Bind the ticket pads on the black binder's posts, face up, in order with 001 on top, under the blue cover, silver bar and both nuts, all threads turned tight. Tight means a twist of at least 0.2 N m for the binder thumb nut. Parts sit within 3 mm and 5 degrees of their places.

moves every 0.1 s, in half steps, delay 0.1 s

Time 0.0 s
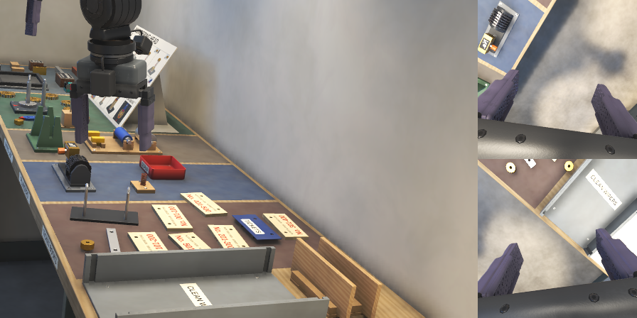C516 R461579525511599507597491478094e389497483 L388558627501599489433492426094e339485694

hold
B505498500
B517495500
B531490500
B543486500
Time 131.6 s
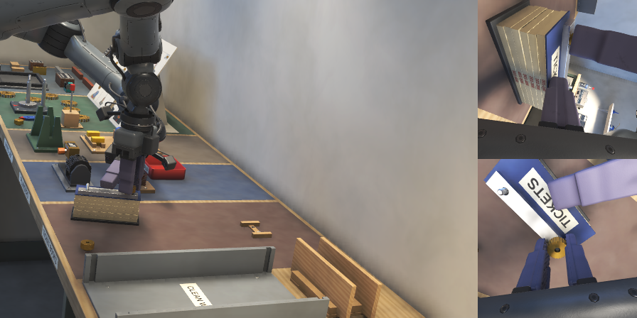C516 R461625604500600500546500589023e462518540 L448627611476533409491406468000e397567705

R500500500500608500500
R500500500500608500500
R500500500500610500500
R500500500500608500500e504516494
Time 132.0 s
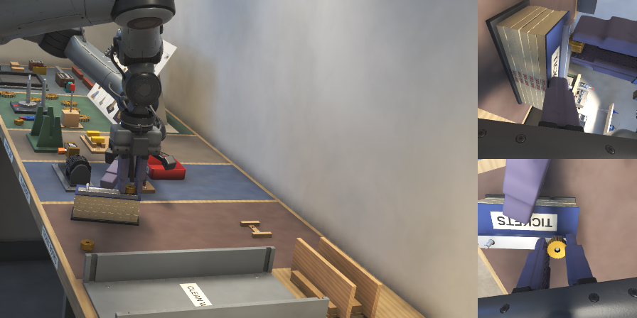C516 R461625604500600500597500526023e463522538 L448627611476533409491406468000e397567705

R500500500500608500500
R500500500500610500500
R500500500500608500500e504516496
R500500500500608500500
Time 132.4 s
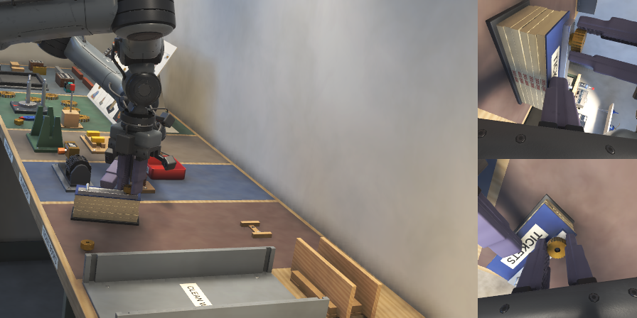C516 R461625604500600500584500446023e465526537 L448627611476533409491406468000e397567705

R500500500500608500500
R500500500500608500500e500498502
R500500500500608500500e498488504
R500500500500608500500
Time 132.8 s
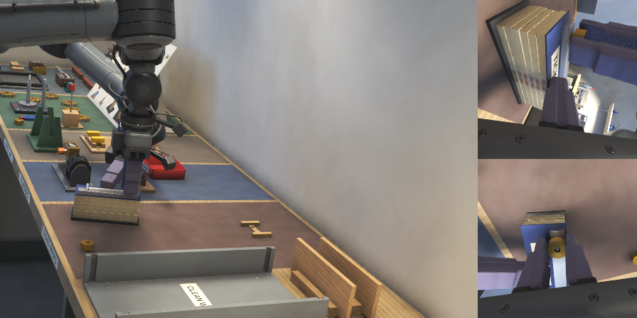C516 R461625604500600500516500401023e465528536 L448627611476533409491406468000e397567705

R500500500500608500500e500504500
R500500500500608500500e498492502
R500500500500608500500
R500500500498610500500e502508500
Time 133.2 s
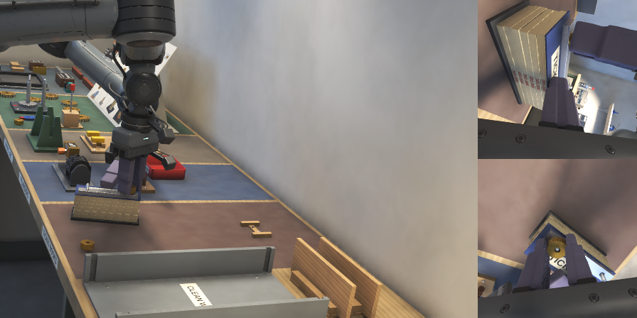C516 R461625604500600500438500421023e465528536 L448627611476533409491406468000e397567705

R500500500498610500500e498492506
R500500500500608500500e498492502
R498500500500608500500
R498500500500608500500e502508496
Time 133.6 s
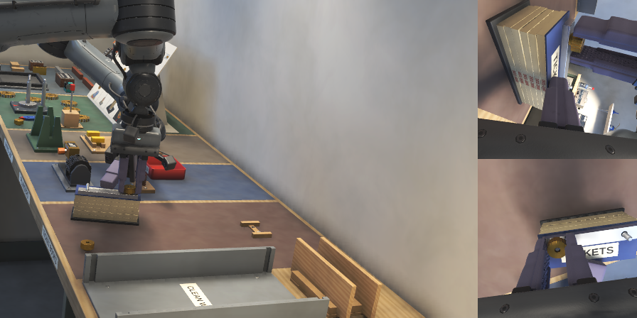C516 R461625604500600500400500493023e465528536 L448627611476533409491406468000e397567705

R500500500500608500500e498492502
R500500500500596500500
R500500500500572500500
R498500500500544500500e500502500
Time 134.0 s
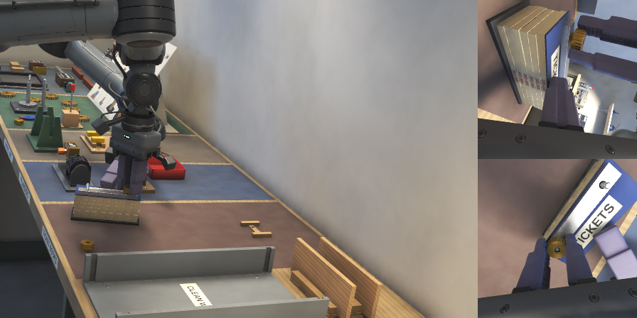C516 R461625604500600500425500566023e465529536 L448627611476533409491406468000e397567705

R498500500500520500500
hold
hold
R500500500500500500510
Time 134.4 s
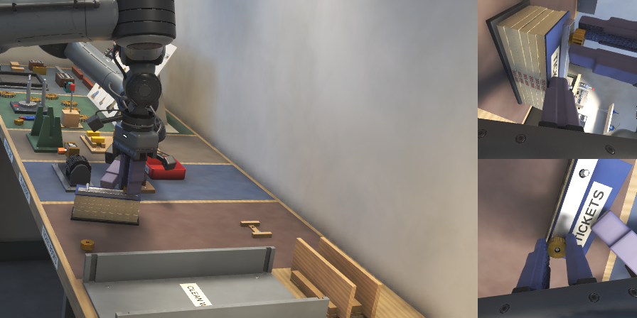C516 R461625604500600500440500580023e465529536 L448627611476533409491406468000e397567705

R500500500500500500508
hold
hold
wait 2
R498500500500492500500
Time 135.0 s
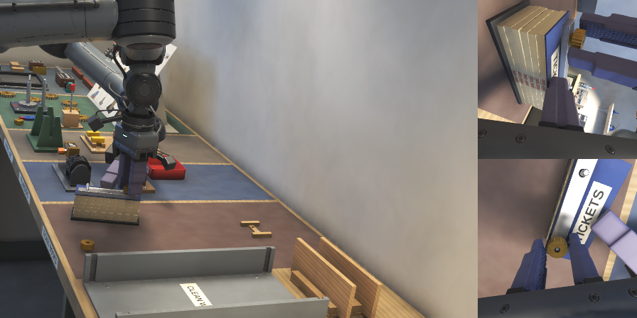C516 R461625604500600500440500580031e465529535 L448627611476533409491406468000e397567705

R498500500500454500500
R498502500500414500500
R500502500500398500500e496482508
R500500500500396500500
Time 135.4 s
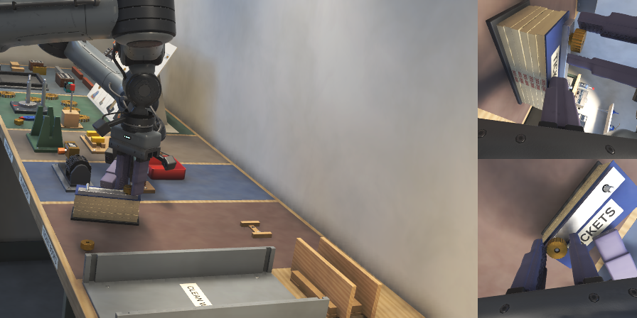C516 R461626604500600500411500546031e465528536 L448627611476533409491406468000e397567705

R500498500500394500500
R498500500500394500500e494478508
R500500498500396500500
R500500500500396500500
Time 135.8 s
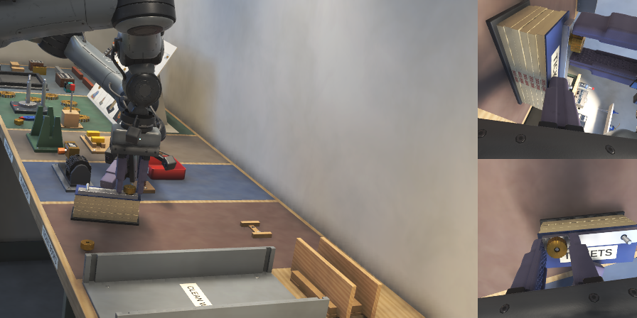C516 R461626604500600500405500467031e464524538 L448627611476533409491406468000e397567705

R500500500500394500500e494480510
R500500500500394500500
R500500500500394500500
R498500500500394500500e492480508
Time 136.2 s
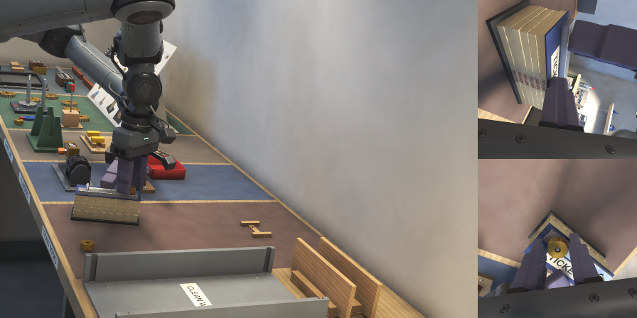C516 R461626604500600499468499405031e463519540 L448627611476533409491406468000e397567705

R498500500500394500500
R500500500500396500500e498496500
R500500500500396500500
R500500500500394500500
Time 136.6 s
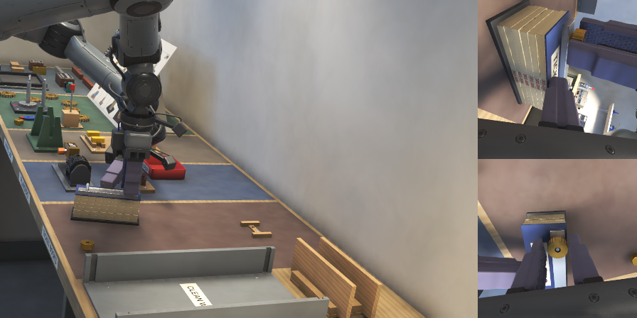C516 R461626604500600500546499411031e461517541 L448627611476533409491406468000e397567705

R500500500500394500500e502504496
R498500500500396502500
R498500500500396502500e502504496
R500500500500394500500
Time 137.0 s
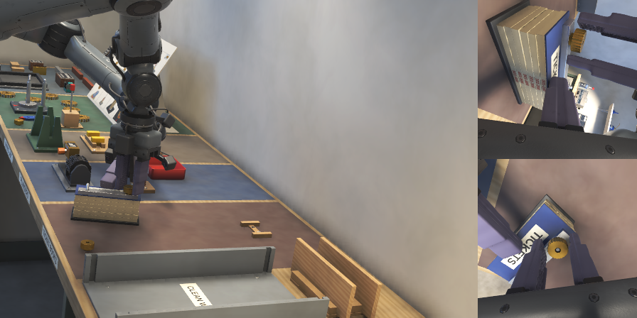C516 R461625604500600500593500463031e461517541 L448627611476533409491406468000e397567705

R500502498500394500500
R500500500500394500500e502502496
R498500500500394500500
R498500500500400500500
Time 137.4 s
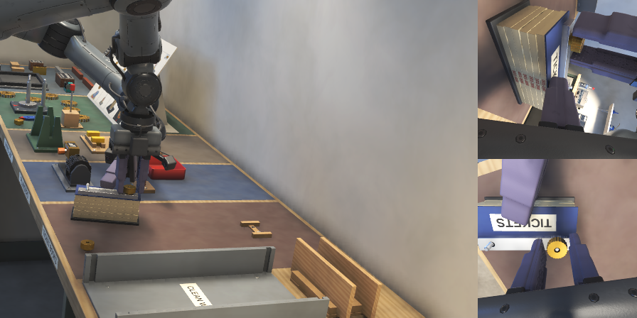C516 R461626604500600500591500542031e461516541 L448627611476534409491406468000e397567705

R500500500500426500500e498496500
R500502500500456502500
R500500500500480502500e504508494
hold
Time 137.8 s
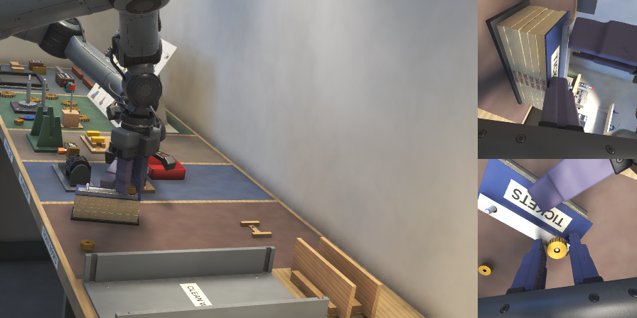C516 R461626604500600500560500580031e461516541 L448627611476533409491406468000e397567705

hold
hold
R498500500500500500469
hold
hold
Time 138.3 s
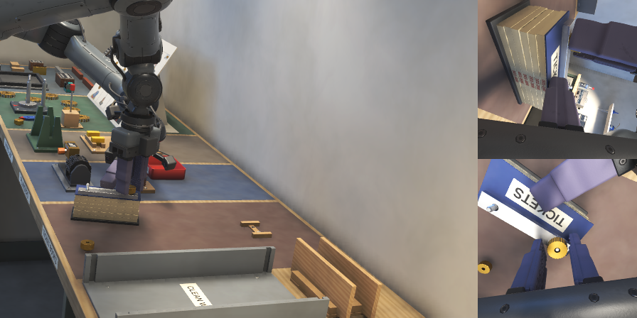C516 R461625604500600500560500580031e462517540 L448627611476533409491406468000e397567705

hold
hold
hold
R500500500500526500500
R500500500500568500500
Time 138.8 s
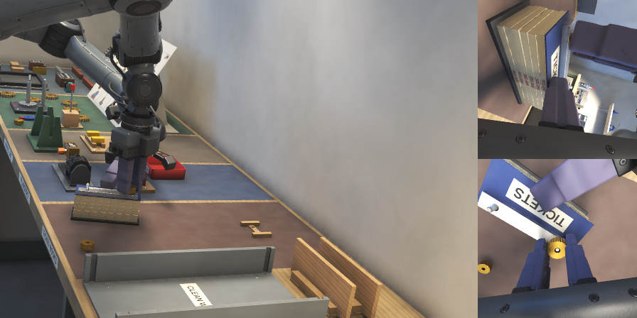C516 R461625604500600500562500579023e462516540 L448627611476533409491406468000e397567705

R500500500500596498500
R500500500500604498500
R500500500500606500500e506516492
R500500500500606500500
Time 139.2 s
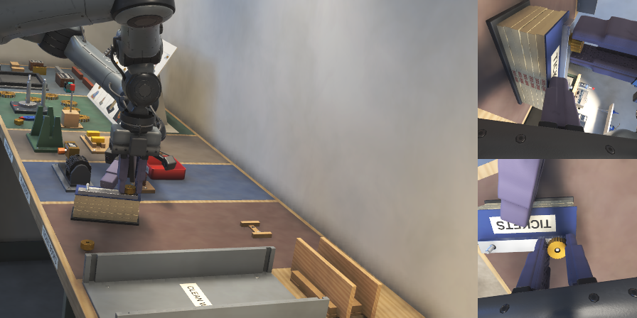C516 R461625604500600500598500519023e463521539 L448627611476534409491406468000e397567705

R500500500500606500500
R500500500500606500500
R498502500500606500500e504514494
R498502500500606500500
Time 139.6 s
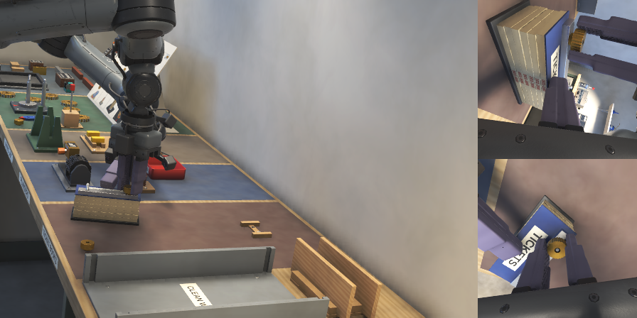C516 R461626604500600500581500442023e464525537 L448627611476534409491406468000e397567705

R498502500500606500500
R498500500500606498500
R498500500500606498500e504514494
R498502500500606500500e498492504
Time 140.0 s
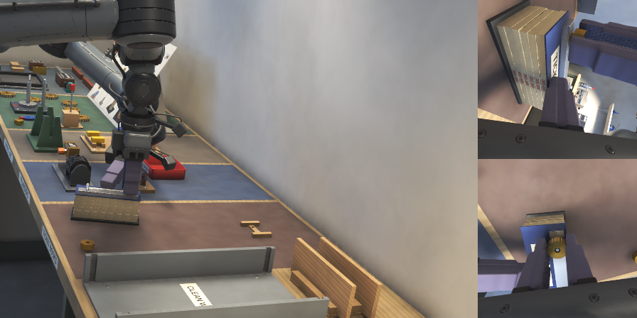C516 R461626604501600500514500401023e465529536 L448627611476534409491406468000e397567705

R498502500500606500500e498490502
R498500500502608500500
R498500500502608500500e500504500
R500502500500606500500e498488504
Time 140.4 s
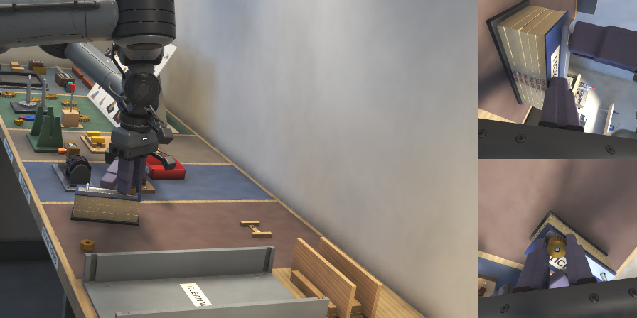C516 R461626604501600500437501422024e465529536 L448627611476533409491406468000e397567705

R500502500500606500500
R498500500500608500500
R498500500500606500500e500496500
R498500498500606500500e498486500
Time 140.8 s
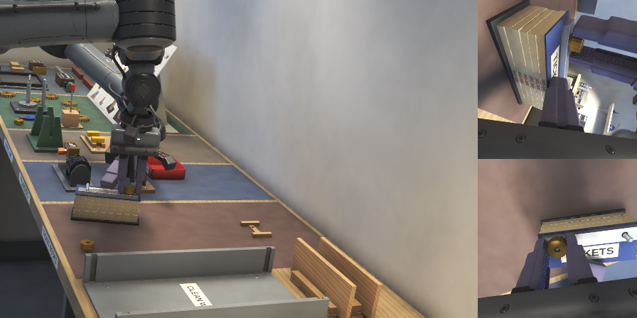C516 R461626604500600500400500491025e465530536 L448627611476534409491406468000e397567705

R498500498500608500500
R498502500502608500500e502514494
R500502500502590500500
R498500500500560500500
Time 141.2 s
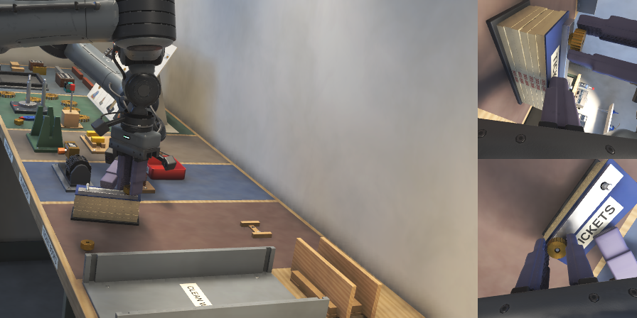C516 R461626604500600500424500565025e465530536 L448627611476533409491406468000e397567705

R500500500500532500500
R500500502500512500500
hold
hold
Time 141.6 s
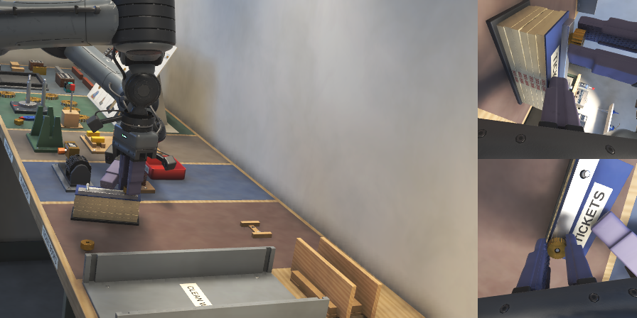C516 R461626604500600500439500580023e466531535 L448627611476534409491406468000e397567705

R500500500500512500500
R500500500500522500500
R500500500500518500500
hold
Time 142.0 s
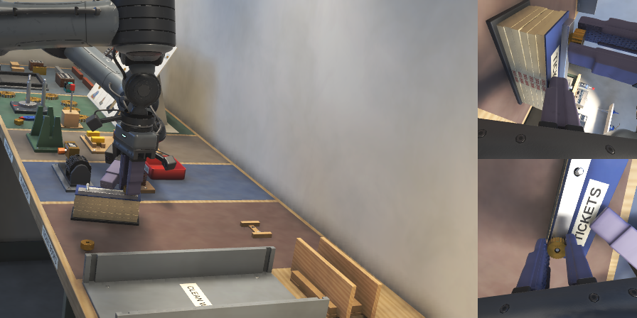C516 R461626604500600500446500584023e466532535 L448627611476534409491406468000e397567705

hold
R498500500500502500511
hold
hold
hold
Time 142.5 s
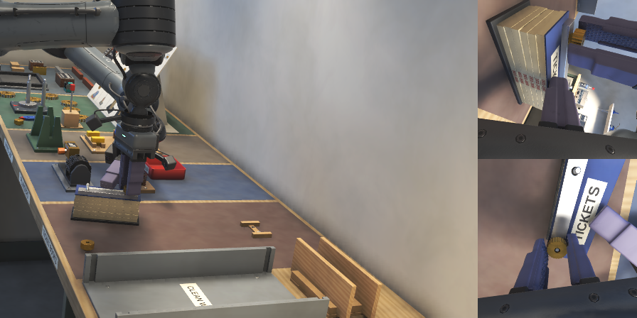C516 R461626604500600500448500585033e466532535 L448627611476534409491406468000e397567705

R500498500500500500500
R500484498500490500500e494472500
R498470492500478500500e490454492
R488472466500470500500e488462468
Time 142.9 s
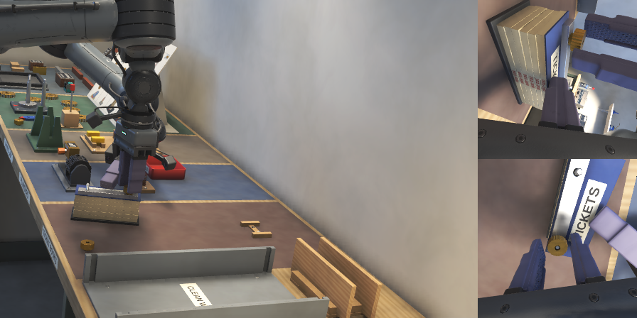C516 R461623603500600500443500582034e465530535 L448627611476534409491406468000e397567705

R479484438500466500500e487480438
R473494420500464500500e485492424
R473498416500462502500
R473500414498462502500
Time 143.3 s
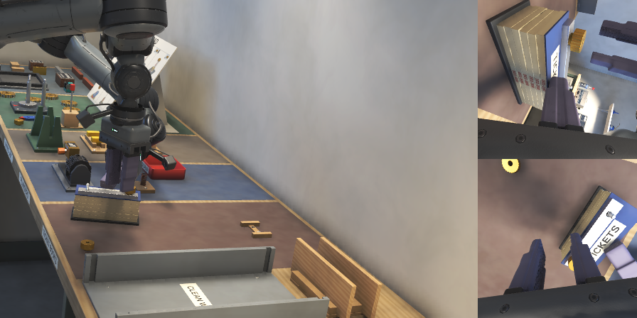C516 R456620587500600500421500561034e461524518 L448627611476534409491406468000e397567705

R473502416498464500500
R473508418500464500500
R475516424500464500500
R481536444500464500500
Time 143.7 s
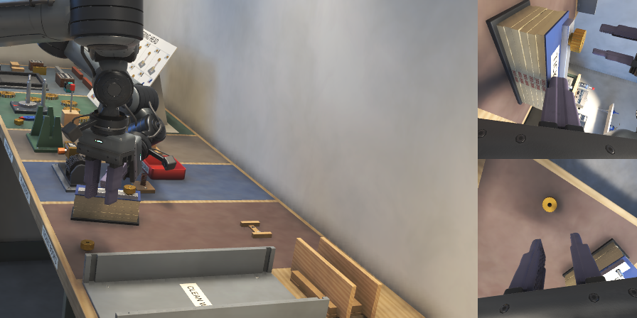C516 R451621571500600500408500540034e456527504 L448627611476534409491406468000e397567705

R488552466500464500500
R494548484498464500500
R498532496498464500500
R500518500500464500500
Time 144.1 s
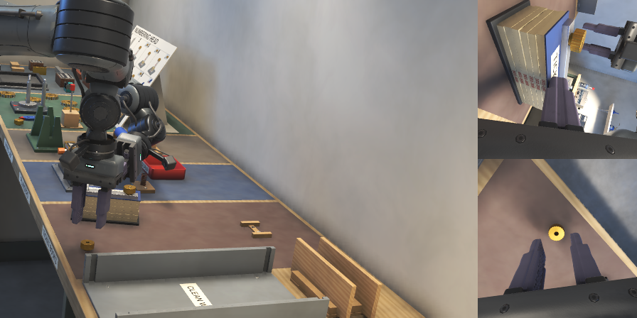C516 R449631564500600500401500513034e454533497 L448627611476534409491406468000e397567705

R500508500500460500500
R500502500500442500500
R500500500500422500500
R500500500500408500500e500494502
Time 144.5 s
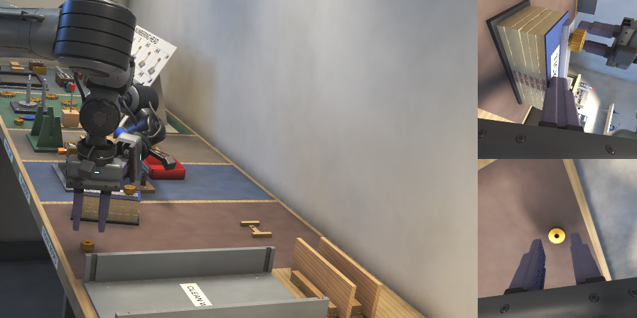C516 R449632564500600500404500473034e455535497 L448627611476534409491406468000e397567705

R500500500500400500500
R500500500500396500500e500492502
R498500500500394500500
R498500500500394500500
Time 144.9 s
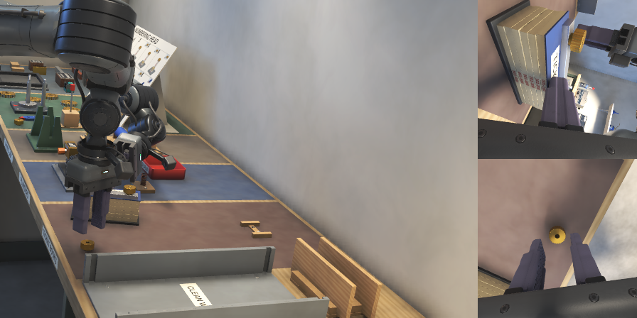C516 R449632564500600500449500414034e455533498 L448627611476534409491406468000e397567705

R498500500500396500500e500494502
R500500500500396500500
R500500500500394500500
R500502500500394500500e500494502
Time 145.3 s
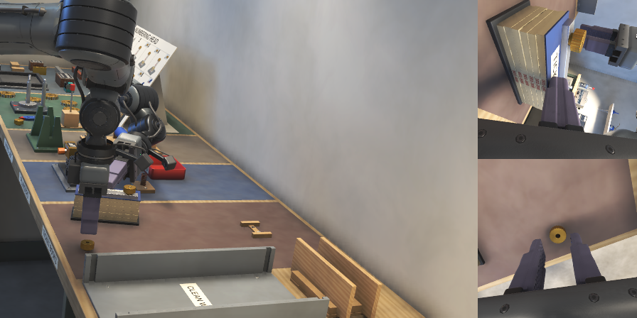C516 R449632564500600500528500404034e455532498 L448627611476534409491406468000e397567705

R500500500500394500500
R500500500500396500500
R498500500500396500500e500494502
R498500500500394500500
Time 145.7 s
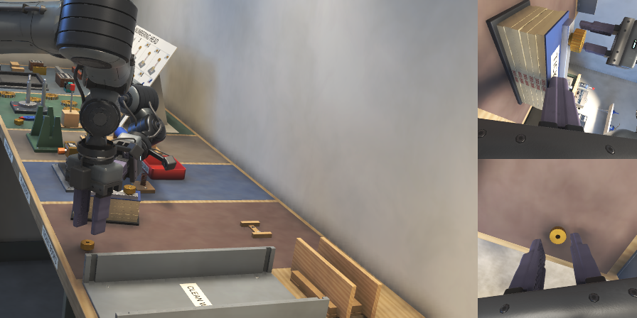C516 R449632564500600500589500454034e455532498 L448627611476534409491406468000e397567705

R500500500500394500500
R500500500500394500500
R500500500500398500500
R498500500500412500500
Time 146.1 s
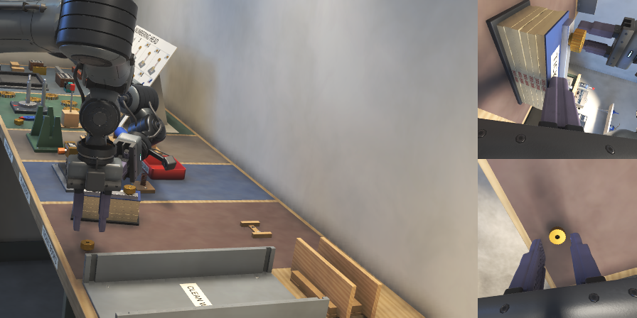C516 R449632564501600500595499532034e455531499 L448627611476534409491406468000e397567705

R498500500500430500500
R498502498500456500500
R500502498500478500500
R500500500
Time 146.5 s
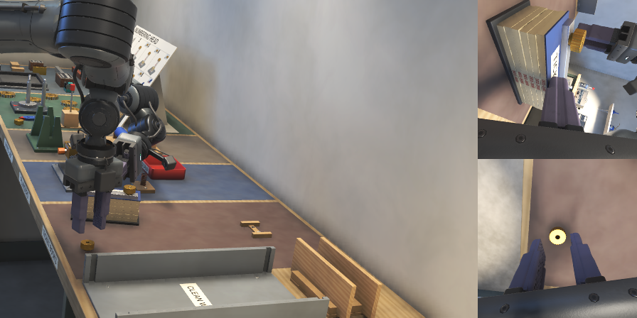C516 R449632564501600500571499571034e455531498 L448627611476534409491406468000e397567705

hold
hold
R500520500
R500538498e508532506
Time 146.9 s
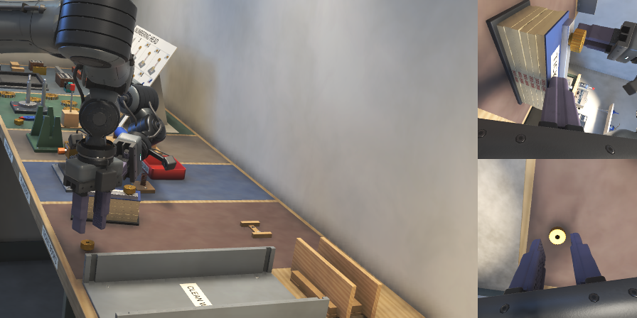C516 R449633564501600500570499572034e455531498 L448627611476534409491406468000e397567705

R500540498e506534502
R500534500e506524508
R498522500500498500500e504518504
R500510500e500514496
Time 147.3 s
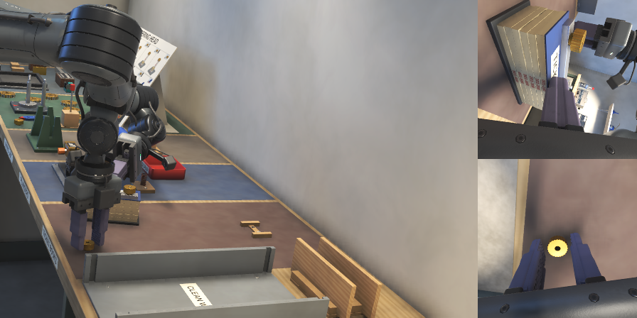C516 R449641564500600500570500572034e456538499 L448627611476534409491406468000e397567705

R500504500500500500500
hold
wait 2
R500500498500500500466
hold
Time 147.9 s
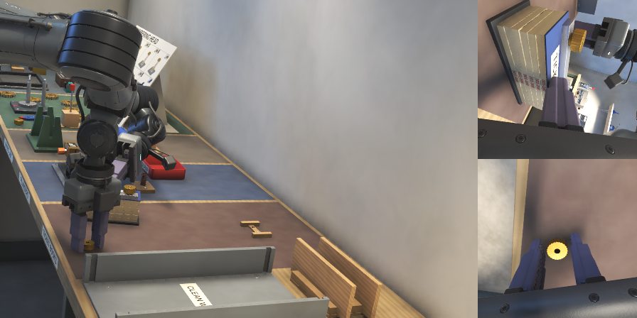C516 R449642564500600500569500572034e456539499 L448627611476534409491406468000e397567706

hold
hold
hold
hold
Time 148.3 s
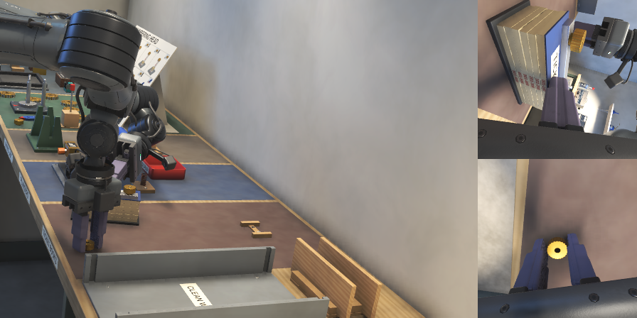C516 R449642564500600500569500572024e456539499 L448627611476534409491406468000e397567706

R498488500
R498466500
R500438502500494500500
R498414504500484500500
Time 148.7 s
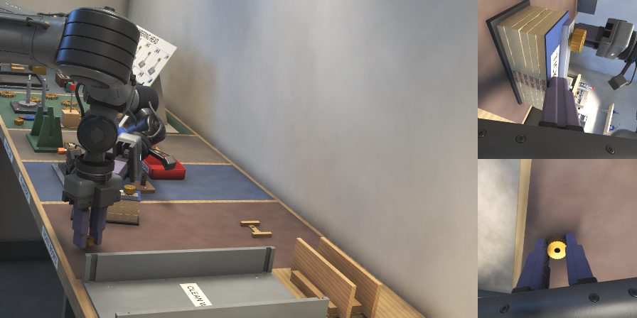C516 R449638564501600500569499572024e455538498 L448627611476534409491406468000e397567705

R494410520500476502500
R489420546498470502500
R485442574498468500500e527442582
R479470592500466500500
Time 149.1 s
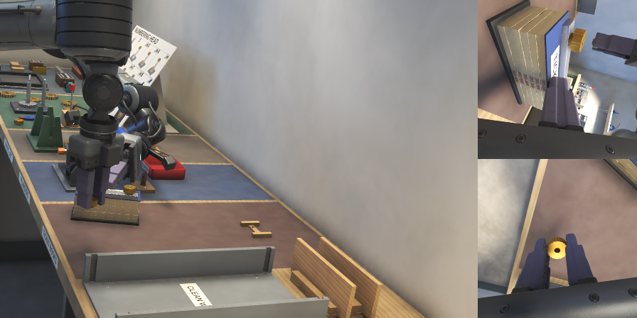C516 R448620569500600500556500583024e455528500 L448627611476534409491406468000e397567706

R477490598500466500500
R475498600500466502500
R479500586500466502500
R485500564502466500500
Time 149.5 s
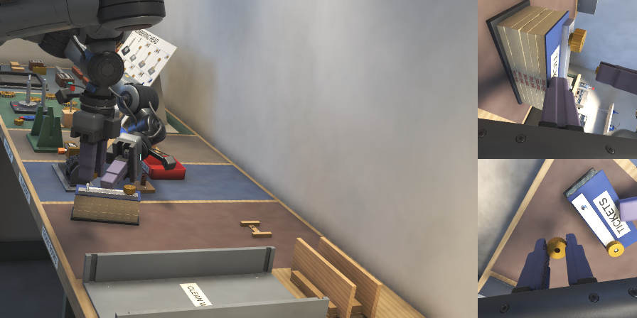C516 R443615590500600499533501595024e462521525 L448627611476533409491406468000e397567705

R490500540502470500500e500490542
R494500520500476500500
R498498508500482500500
hold
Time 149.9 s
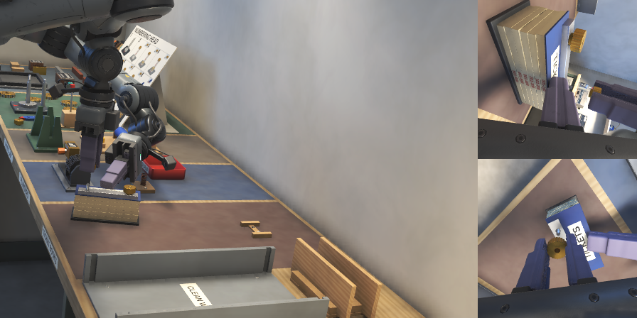C516 R440615601500600499510501599024e462519536 L448627611476533409491406468000e397567705

hold
hold
R500514498
R500528498
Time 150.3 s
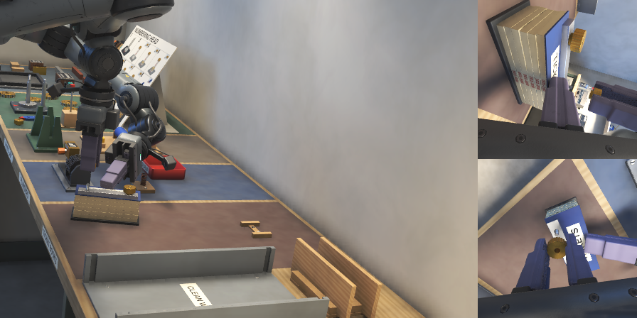C516 R440615601500600500506500600024e462519536 L448627611476534409491406468000e397567705

R500530498
R500524498
R500518500
R500514500
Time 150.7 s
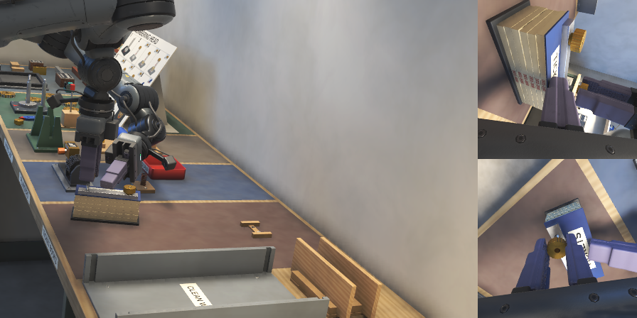C516 R441621601500600500507500600024e464523537 L448627611476534409491406468000e397567705

R500512500
R498512500
R498510500
R500508500500508500500
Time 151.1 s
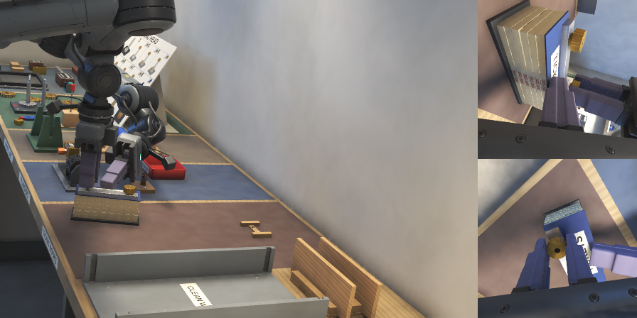C516 R441624601500600500507500600024e464525538 L448627611476534409491406468000e397567705

R500506500500546500500
R500504500500588500500
R500504500500606500500e504510494
R500504500500608500500
